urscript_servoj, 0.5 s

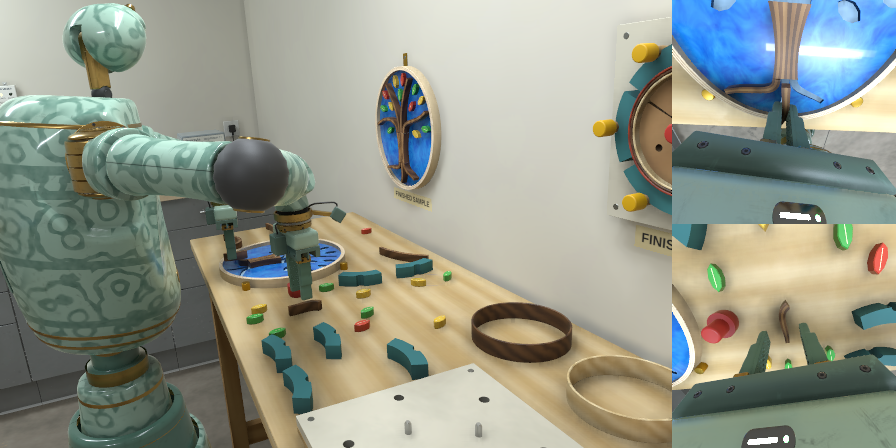R joints 97 62 -104 132 -129 95 37, 359 -246 49, 0 0 -100, 9 -100 0, 42. L joints 76 21 -86 132 116 -124 -38, 283 47 52, 0 -1 -100, -18 -98 1, 8. Torso joints 325. Base. Camera 113 -1134 416, 33 91 -26, 93 -36 -8
servoj([1.6879, 1.0747, -1.8146, 2.2989, -2.2500, 1.6615, 0.6505]) # right
rq_move(158) # right
servoj([1.3346, 0.3701, -1.5065, 2.3124, 2.0185, -2.1646, -0.6626]) # left
rq_move(236) # left
set_torso([0.325])
set_base([0.000, 0.000, 0.0000])

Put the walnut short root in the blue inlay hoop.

servoj([1.6287, 1.0658, -1.8368, 2.2797, -2.2969, 1.6110, 0.6684]) # right
rq_move(200) # right
servoj([1.2737, 0.3824, -1.5116, 2.2896, 1.9541, -2.1584, -0.7163]) # left
rq_move(255) # left
set_base([0.000, 0.000, -0.0001])
